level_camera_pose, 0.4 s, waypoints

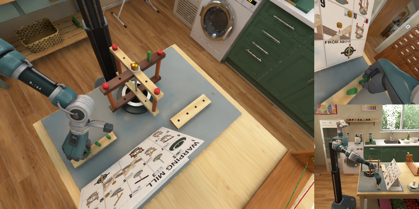R -227 657 83, -1 100 -2, -36 -2 -93, 5, tips 16 36 125, 21 57 126, 4 57 126, -13 69 122, -28 71 110. Base. Camera 726, 8 91 41, 100 -9 0
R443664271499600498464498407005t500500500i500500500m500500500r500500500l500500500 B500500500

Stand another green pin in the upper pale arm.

R443658271499600498464498407000t497508498i499498500m500493496
